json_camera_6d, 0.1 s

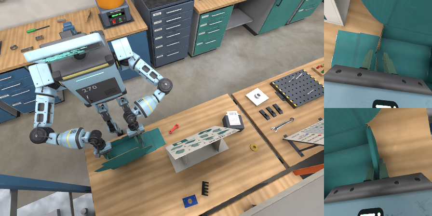R -368 349 1096, 23 80 55, -91 38 -17, 9. L -152 231 1106, 26 82 51, -92 37 -13, 30. Base. Camera 1151, -4 -49 -87
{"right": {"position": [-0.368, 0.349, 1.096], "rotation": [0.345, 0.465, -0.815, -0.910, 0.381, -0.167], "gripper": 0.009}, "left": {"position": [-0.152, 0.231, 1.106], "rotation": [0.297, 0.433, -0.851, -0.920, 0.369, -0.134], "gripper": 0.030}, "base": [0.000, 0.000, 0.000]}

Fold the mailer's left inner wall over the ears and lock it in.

{"right": {"position": [-0.369, 0.351, 1.099], "rotation": [0.337, 0.468, -0.817, -0.909, 0.389, -0.152], "gripper": 0.000}, "left": {"position": [-0.145, 0.201, 1.100], "rotation": [0.313, 0.427, -0.848, -0.917, 0.367, -0.153], "gripper": 0.042}, "base": [0.000, 0.000, 0.000]}
